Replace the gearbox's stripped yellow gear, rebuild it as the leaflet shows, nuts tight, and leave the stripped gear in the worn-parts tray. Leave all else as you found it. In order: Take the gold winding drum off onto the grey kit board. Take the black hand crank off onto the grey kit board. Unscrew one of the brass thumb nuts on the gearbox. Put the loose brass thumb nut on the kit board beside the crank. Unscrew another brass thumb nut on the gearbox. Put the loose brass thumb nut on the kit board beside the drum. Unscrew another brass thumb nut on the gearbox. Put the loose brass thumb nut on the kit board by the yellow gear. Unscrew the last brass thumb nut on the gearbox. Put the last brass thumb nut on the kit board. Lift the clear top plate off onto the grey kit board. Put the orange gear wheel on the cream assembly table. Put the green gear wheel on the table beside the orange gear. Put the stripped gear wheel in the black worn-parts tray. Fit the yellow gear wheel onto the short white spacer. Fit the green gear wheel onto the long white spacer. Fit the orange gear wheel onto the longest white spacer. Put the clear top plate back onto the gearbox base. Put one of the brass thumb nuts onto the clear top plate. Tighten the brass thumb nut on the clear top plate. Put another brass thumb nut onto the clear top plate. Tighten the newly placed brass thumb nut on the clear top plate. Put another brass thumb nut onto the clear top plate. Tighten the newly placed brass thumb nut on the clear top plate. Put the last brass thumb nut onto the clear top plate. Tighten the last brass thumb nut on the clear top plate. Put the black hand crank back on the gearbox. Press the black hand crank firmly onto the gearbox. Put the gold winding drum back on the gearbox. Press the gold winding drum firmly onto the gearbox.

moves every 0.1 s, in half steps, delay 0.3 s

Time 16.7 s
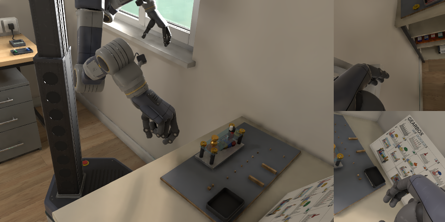C532 R512612402500600500597500477031t515523624i524570625m506570625r490540566l478539560e449602457 L492605584483598503403483520096t515512623i521394624m504394625r487393622l472396602e422588631

B499497551
B500497544
B500498536
B500499527
B500499518
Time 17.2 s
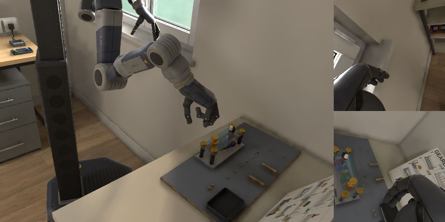C532 R536612422500600500600500498031t515523624i524570625m506570625r490540566l478539560e464602463 L478605596483599500402483499096t515512623i521394624m504394625r487393622l472396602e400588627

B500499510
hold
hold
hold
hold
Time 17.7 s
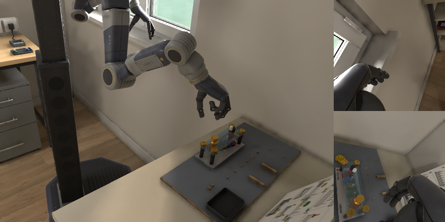C532 R543612429500600500600500504031t515523624i524570625m506570625r490540566l478539560e468602465 L474605599483598498402483492096t515512623i521394624m504394625r487393622l472396602e394588625

R501480502500506500500
R505464509500514500500
R528474530500528500500
R548498550500540500500
R545536547500548500500
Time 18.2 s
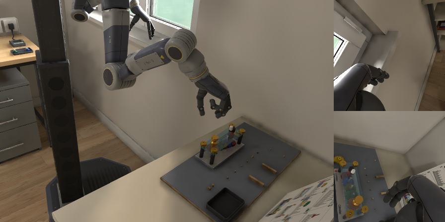C532 R544608430500600500600500499031t515523624i524570625m506570625r490540566l478539560e469602464 L474605599483598499402483493096t515512623i521394624m504394625r487393622l472396602e395588625

R529572534500552500500
R513590517499552498500
R501592504499552498500
R497580499500548500500
R497560499498542501500
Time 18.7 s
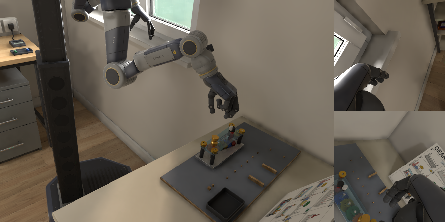C532 R554620440500600500590500455031t515523624i524570625m506570625r490540566l478539560e466605476 L475605599483598499402483493096t515512623i521394624m504394625r487393622l472396602e395588625

R497538499497528499500
R497520499500512500500
R497506499500504500500
hold
R498500501
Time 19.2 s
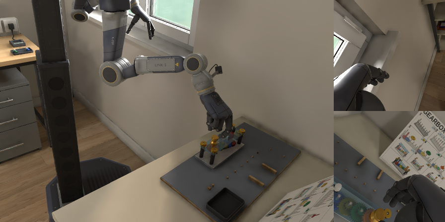C532 R554635440500600500571500430031t515523624i524570625m506570625r490540566l478539560e463605481 L474605599483598499402483493096t515512623i521394624m504394625r487393622l472396602e394588625

hold
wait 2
R497514499
R497526499502500499500
R497522499
R498514501
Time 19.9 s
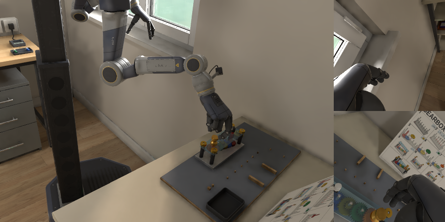C532 R554636440500600499571500429031t515523624i524570625m506570625r490540566l478539560e463605481 L474605599483598499402483493096t515512623i521394624m504394625r487393622l472396602e394588625

R500508500
hold
R497498499
Rt500505500i500496500m500496500
Rm500495500
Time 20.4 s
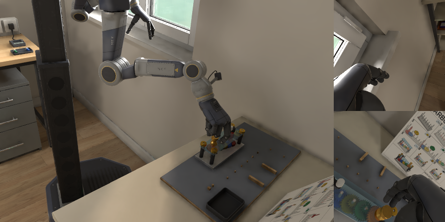C532 R554641440500600500571500429031t515523624i524570625m506570625r490540566l478539560e462605482 L474605599483598499402483493096t515512623i521394624m504394625r487393622l472396602e394588625

Rt500505500i500496500m500495500
Rt500505500i500495500m500495500
Rt500504500m500495500
Rt500499500i500495500m500499500
Rt500502499i500499500m500499499
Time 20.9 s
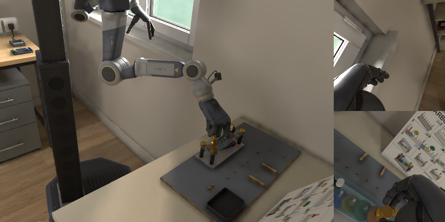C532 R554640440500600500571500429021t515529625i524565625m506564626r490540566l478539560e462605482 L474605599483598499402483493096t515512623i521394624m504394625r487393622l472396602e394588625

Rt500509498i499498499m500496498r500501499l500500499
Rt501516495i499496498m499493497r500500497l501500497
Rt501514496i499495498
Rt501512497r500500497l501501497
R499492498i499494498r500500497l501500497
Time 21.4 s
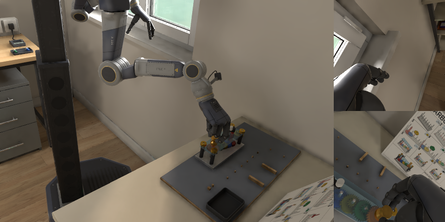C532 R554640440500600500571500429017t515530624i523563625m506563625r490540565l479539559e462605482 L474605599483598499402483493096t515512623i521394624m504394625r487393622l472396602e394588625

R499482498r500500497
R497472499r500500497l500500498
R495464498500498500500t501513496r500500497l500500498
R475460484500496500500t500512497l500500498
R453458464500494500500r500501498l500501498
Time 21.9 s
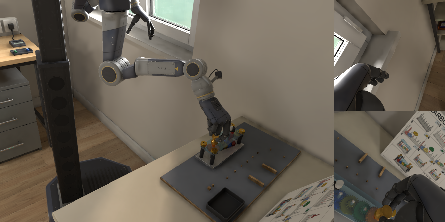C532 R554637440500600500571500429017t515531624i523563625m506562625r491540560l479539554e463605482 L474605599483598499402483493096t515512623i521394624m504394625r487393622l472396602e394588625

R434476448502490499500
R423498436500490500500
R428532443500490500500t501513496r499501499l500501499
R443562455501488502500t501514495i499494498m500493497
R467586474501490502500t501516495i499493498m500492497r499501499l500501499
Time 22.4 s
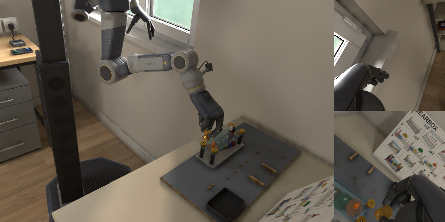C532 R540630429500600500575500434017t515531624i523562625m506562625r491541558l479540552e459606486 L474605599483598499402483493096t515512623i521394624m504394625r487393622l472396602e394588625

R488596491500492500500t501516495i499492498m500491497r500501499
R497584499497492499500
R498564501497494499500r500502499
R498540501500498500500
R497520499t501514496i499495499m500492497
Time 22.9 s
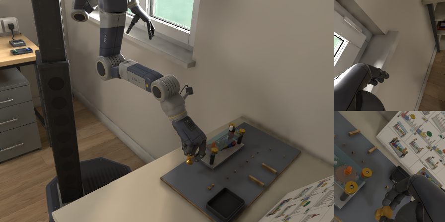C532 R533652423500600501581500442016t515531624i524561625m506563626r490542556l478542551e457605491 L474605599483598499402483493096t515512623i521394624m504394625r487393622l472396602e395588625

R499508498t500511497i499496499m500493497
Rt500512497
Rt500514496i499495498m500492497
Rt500516495i499494498
Rt500517494
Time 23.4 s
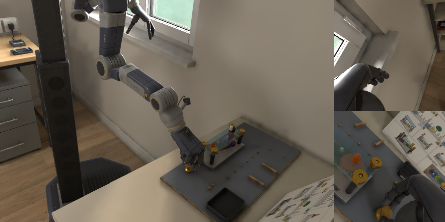C532 R533657423500600500582500443016t515531624i523561625m506562625r490543556l478542551e457605491 L474605599483598498402483493096t515512623i521394624m504394625r487393622l472396602e394588625

Rm500492497
R497504499t500513497i499496499m500494498
Rt500504499i500498499m500498499
Rt500499500i500501500m500501500
Rt500498500i500502500m500502500
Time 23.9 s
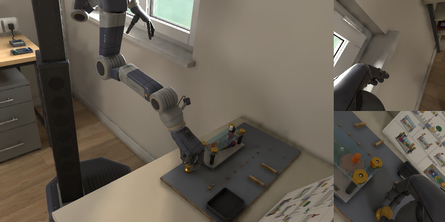C532 R533657423500600500582500443016t515531624i523561625m506562625r490543556l478542551e457605492 L474605599483598498402483493096t515512623i521394624m504394625r487393622l472396602e394588625

Rt500497500i500504500m500504500
Rt500496500i500504500m500504500
Rt500495500i500506500m500505500r500498504l500498504
Rt500497500i500504501r500499503l500499503
Ri500503501r500498507l501498506
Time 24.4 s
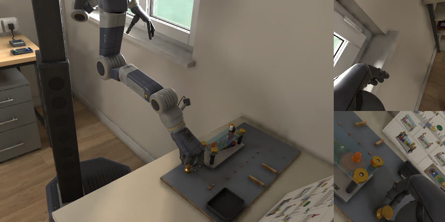C532 R532658423500600501582501443024t515527624i524565625m506566625r490543556l478542551e457605492 L474605599483598499402483493096t515512623i521394624m504394625r487393622l472396602e395588625

Rr500499504
R499496498r500500504l500500503
R499484498r500500502l500500502
R498468501500496500500t500497500i500504500m500504500r500500502l500500502
R498446501500482500500t500496500i500505500m500505500
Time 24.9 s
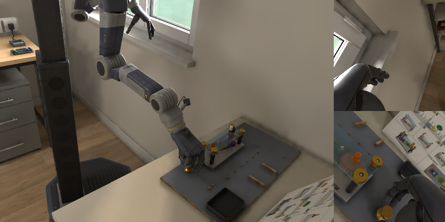C532 R533658423500600501582501443031t515524624i524569626m506569625r490541563l479539557e457605491 L474605599483598499402483493096t515512623i521394624m504394625r487393622l472396602e395588625

R501430504500468500500r500500502
R514422514500458500500r500499501
R531422527502452499500r500499501
R550442543502448499500
R564468558500446500500
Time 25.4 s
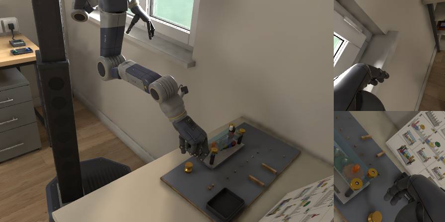C532 R534642424500600500592500462039t515520624i524574626m506574625r490541566l478539559e459606488 L474605599483598499402483493096t515512623i521394624m504394625r487393622l472396602e395588625

R571488566500442500500
R572496568502440499500e531492446
R571500566502440499500
R570500564500442500500
R571498566502446499500
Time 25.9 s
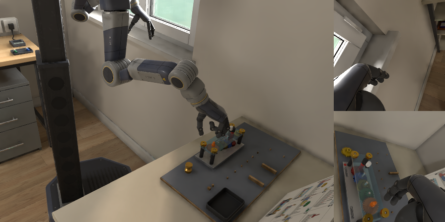C532 R552634440500600500599500515040t515520624i524574626m506574625r490540566l478539559e467604475 L474605599483598498402483492096t515512623i521394624m504394625r487393622l472396602e394588625

R565498561502450499500
R552500549501454497500
R536502536501460497500
R520504518500474500500
R507506506500490500500
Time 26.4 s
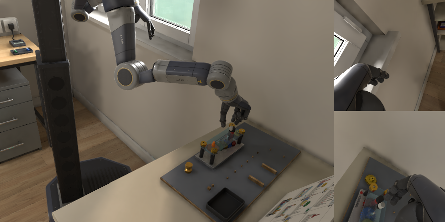C532 R570634457499600500579501561040t515520624i524574626m506574625r490540566l478539559e482598463 L474605599483598499402483492096t515512623i521394624m504394625r487393622l472396602e394588625

hold
R496500501501500497500
hold
R497500499500500500500
hold
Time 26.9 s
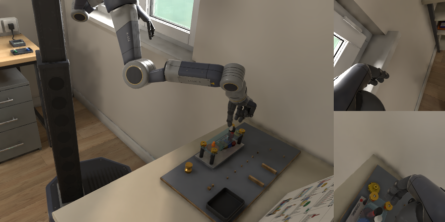C532 R573635459500600500571500571040t515520624i524574626m506574625r490540566l478539559e486596461 L474605599483598499402483492096t515512623i521394624m504394625r487393622l472396602e394588625

R500502500
R498522501
R497542499
R497538499
R500524500
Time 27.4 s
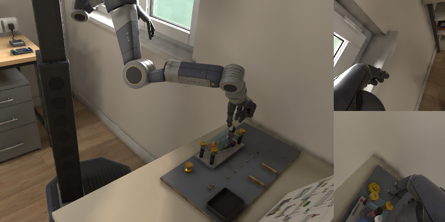C532 R573638459499600500571500571040t515520624i524574626m506574625r490540566l478539559e486597461 L474605599483598499402483493096t515512623i521394624m504394625r487393622l472396602e394588625

R498512501
hold
hold
Rt500504500i500495500m500496500
Rt500505500i500494500m500495500
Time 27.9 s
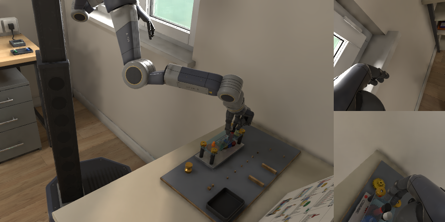C532 R573644459499600500571500571040t515520624i524574626m506574625r490540566l478539559e485597462 L474605599483598499402483493096t515512623i521394624m504394625r487393622l472396602e394588625

Rt500505500i500494500m500495500
Rt500504500i500494500m500495500
Rt500504500i500494500m500495500
Rt500504500i500499500m500495500
Rt500499500m500498500
Rt500507498i499494498m500497498r500500499
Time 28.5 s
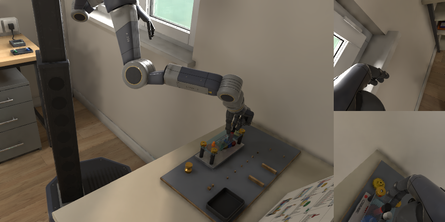C532 R573644459499600500571500571027t515525624i524568626m506568625r490540566l478539559e485597462 L474605599483598499402483493096t515512623i521394624m504394625r487393622l472396602e394588625

Rt501513496i499490497m500495497r500500497l501500497
Rt501515496m500494497
Rr500500497
R498490501t501513497r500500497l501500498
R498482501l500500498
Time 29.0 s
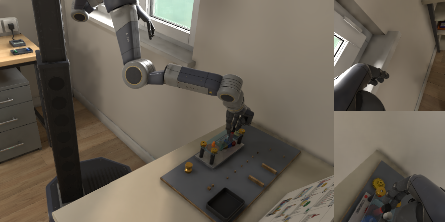C532 R573644459499600500571500571023t515527624i524566625m506565625r490540563l479539557e485597462 L474605599483598499402483493096t515512623i521394624m504394625r487393622l472396602e394588625

R499474498r500500497l500500498
R496464495t502514496i498491498m500494498r500500497l500500498
R485466471t502513497l500501498
R473472444500502500500r500501498l500501498
R463484422500504500500r500501498
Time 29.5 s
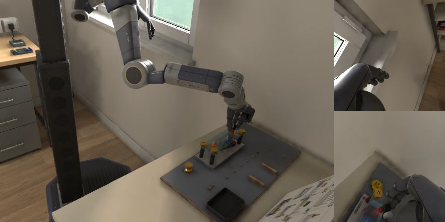C532 R573639459500600500571500571023t515527624i524565625m506565625r490540560l479539554e485597461 L474605599483598499402483493096t515512623i521394624m504394625r487393622l472396602e394588625

R456494410500504500500
R456498403500504500500m500495499r499501499l500501499e488488466
R456500403500504500500
R454500404500504500500
R457500405500504500500r500502499l500501499
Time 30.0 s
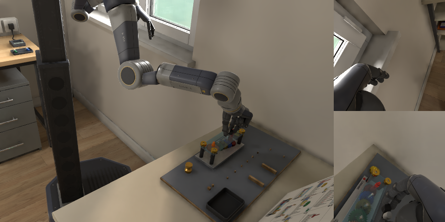C532 R564635437500600500573500568023t515527624i524565626m506565625r490541557l478541552e482595455 L474605599483598499402483493096t515512623i521394624m504394625r487393622l472396602e394588625

R457504405498504501500
R457516411498504501500
R467546433500504500500
R480572458500504500500
R489574483498504501500t501515496m500494498
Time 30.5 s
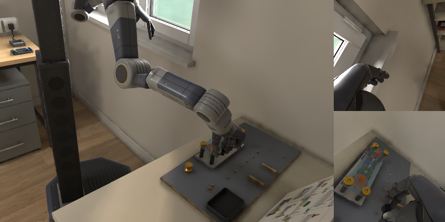C532 R552637411500600500576500566023t515527624i524565626m506565625r490543556l478542551e481589445 L474605599483598499402483493096t515512623i521394624m504394625r487393622l472396602e394588625

R496558495t501517495i498490497m500493497
R498536501498502501500t501519494i498489497m500492497
R498518501
Rt502516495i498490497m500494497
Rt501512497i499491498m500495498
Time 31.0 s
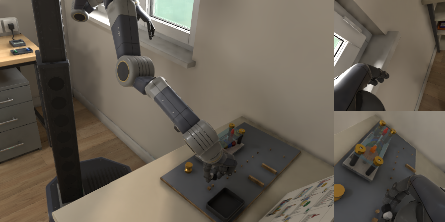C532 R549654405499600500577500563023t515527624i524565626m506565625r490543556l478542551e484586442 L475605599483598499402483493096t515512623i521394624m504394625r487393622l472396602e395588625

hold
hold
hold
hold
R499498503
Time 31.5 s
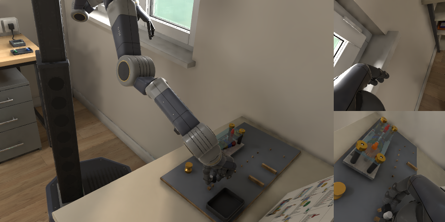C532 R549655405499600500578501563023t515527624i525565626m505565625r490543556l478542551e484586442 L474605599483598499402483493096t515512623i521394624m504394625r487393622l472396602e395588625

hold
hold
hold
R496512501
R497524503
R499520503
